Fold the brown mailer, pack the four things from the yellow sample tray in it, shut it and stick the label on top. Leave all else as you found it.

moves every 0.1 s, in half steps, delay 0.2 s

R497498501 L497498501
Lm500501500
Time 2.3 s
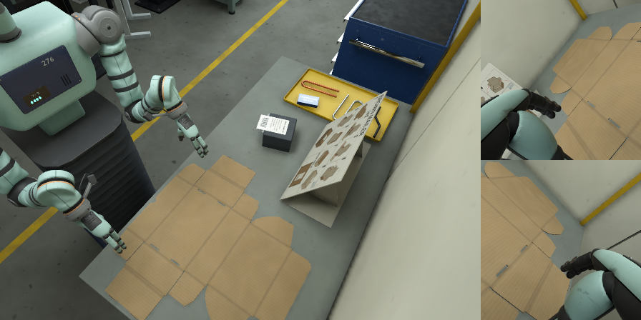C554 R413702330500600500577500436081t513490603i518589604m503590605e340702365 L464694403500600500423500563081t513510603i518411604m503410605e408702451

L499496502i498500500m500516499
R499496502 Li497500500m500537488
Li496500500m501548468
Li497500500m502538463
Li498500500m502518471
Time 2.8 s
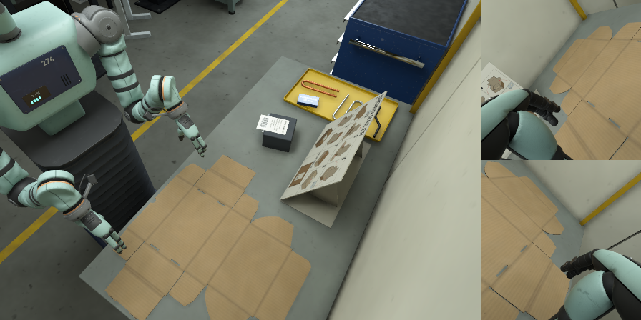C554 R414702330500600500577500436081t513490603i518589604m503590605e340702365 L464694403500600500423500563066t513510603i515411604m504453587e408702451

hold
Lm500502494
Lm500500496
Rm500499500 Lm500500497
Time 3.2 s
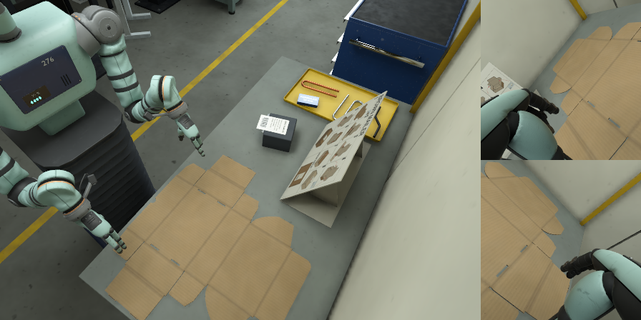C554 R414702330500600500577500436081t513490603i518589604m503590605e340702365 L464694403500600500423500563061t513511603i513411604m505464565e408702451

Ri498500500m500484499
Ri496500500m500463488
Ri496500500m501452468
Ri497500500m502462462
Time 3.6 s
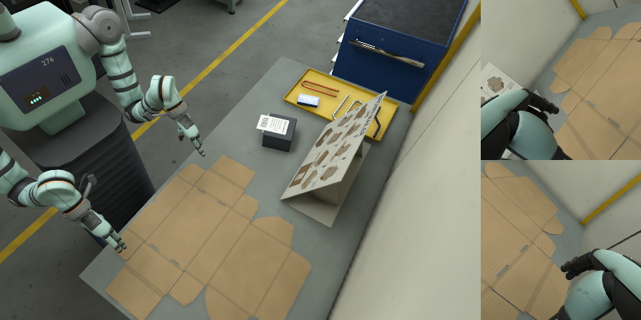C554 R414702330500600500577500436075t513490603i515589604m503565600e340702365 L464694403500600500423500563061t513511603i513411604m505463563e408702451

Rm502482471
hold
Rm500498494
Rm500500496 Li500501500
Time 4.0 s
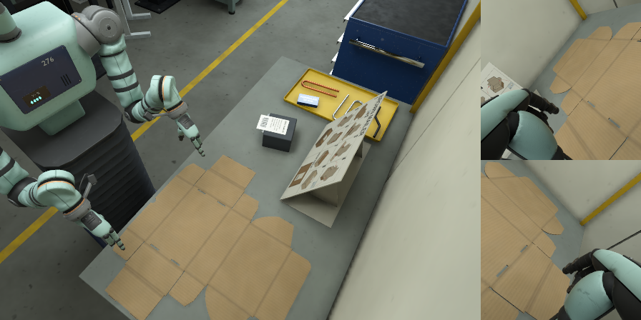C554 R414702330500600500577500436061t513490603i513589604m505537567e340702365 L464694403500600500423500563061t513511603i513411604m505463563e408702451

Rt500506501i499495501m500500497 L522506503501500503500t500494501i500506501e532498517
Rt500509500i499490498 L561518506504500506500t500491500i499510498e580492545
Rt500512495i500488494 L587526510506500506500t500488495i499514490e607482565
Rt500513489i500487488 L593526512506500508500t500487489i500514487e599474558
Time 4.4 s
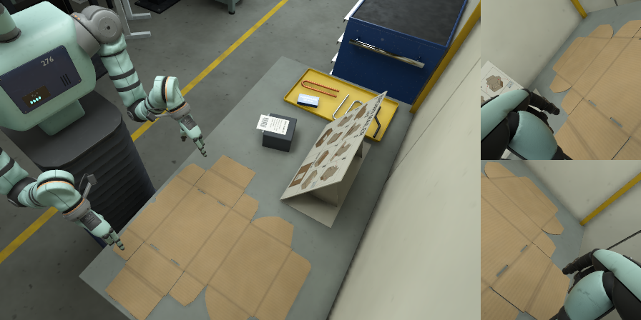C554 R413702330500600500577500436054t513494604i513584605m505537563e340702365 L470696404498600502423497563053t513506604i513417605m505463563e416701455

Rt500512487i500490488 L593526512504500508500t500488487
Rt500508497i500496499m500500499 L591526511504500506500t500493497i500503500m500500499
Rt500513498i501488497m500500497 L590526509504500506500t500487498i501511498m500500497
Rt500501497i500499498m500499500 L588524508504500506500t500499497i500500498m500500499
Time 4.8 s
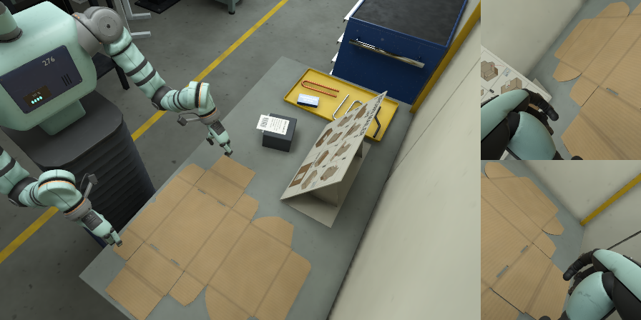C554 R414702330500600500577500436031t513510595i513570595m505537562e340702365 L493704406490599508423488563031t513491594i513431594m505463562e434695463

Rt500505498i501492496m500500499 L565516507503500503500t500494498i501506496m500500499
Rt501514494i502487492m500500498 L528506505t500505497i500494499m500500502
Rt500497498i500504499m500500501 Lt500503498
Li499496500m500500501
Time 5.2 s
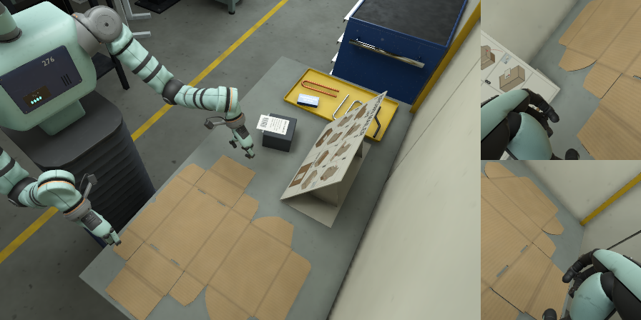C554 R414702330500600500577500436020t513516592i514561591m505537561e340702365 L504707407487599510424484563024t513486592i514436591m505463561e443689463

Ri498512503 L496496499500500500500
hold
hold
R498496499
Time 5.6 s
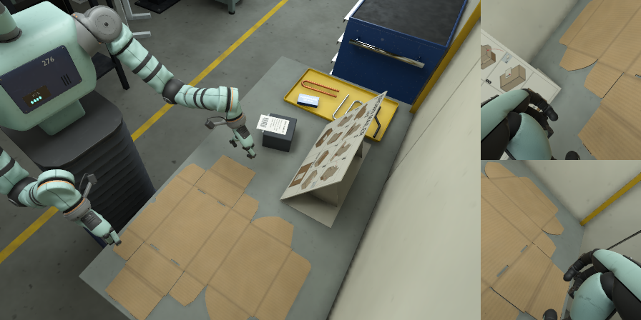C554 R414702330500600500577500436029t513511591i513568591m505536562e340702365 L504707407488599510424484563030t513490591i513432591m505463562e443689463

hold
R496496501
hold
hold
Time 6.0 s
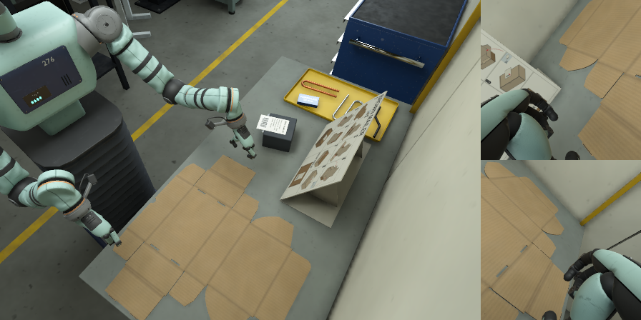C554 R414702330500600500577500436029t513511591i513568591m505536562e340702365 L504707407488599510424484563030t513490591i513432591m505463562e443689463

R498498499e497500491 L497498501
R498508499e481504456 L498508499e504510501
R498522499e468512420 L498524499e507524504
R498534499e472522419 L498534499e509538505
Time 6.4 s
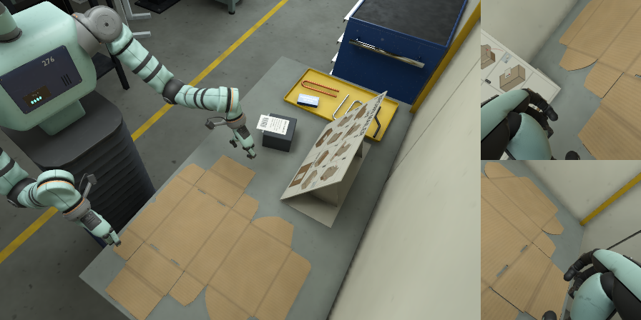C554 R414704330500600500577500436029t513511591i513568591m505536562e338702361 L504709407488599510424484563030t513490591i513432591m505463562e443690463

R498538499e488532454 L498534499e511544506
R498530499e501536485 L499528502e511538506
R497518503e505528497 L499518502e510524508
R497502503 L497502503e510506509
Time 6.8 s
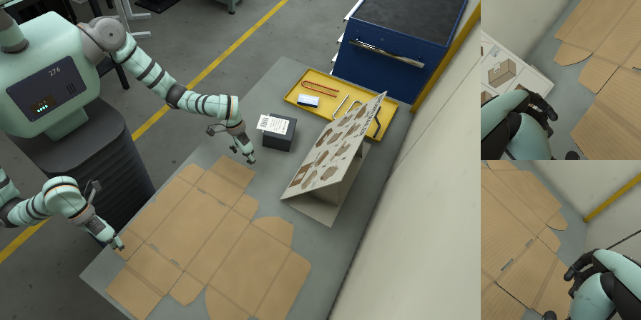C554 R414711329500600500577500436029t513511591i513568591m505536562e335709351 L504717407488599510424484563030t513490591i513432591m505463562e444699465

hold
hold
hold
hold
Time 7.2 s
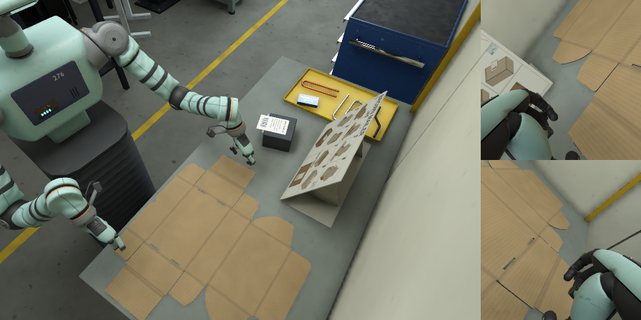C554 R413712330500600500577500436029t513511591i513568591m505536562e335710351 L504717407488599510424484563030t513490591i513432591m505463562e445699466

R499510460503496503500 L494504523500496500500
R500518418506494508500 L488510549500492500500
R499520403508494509500 L486512556500490500500
R499522403508492509500 L486512554500490500500
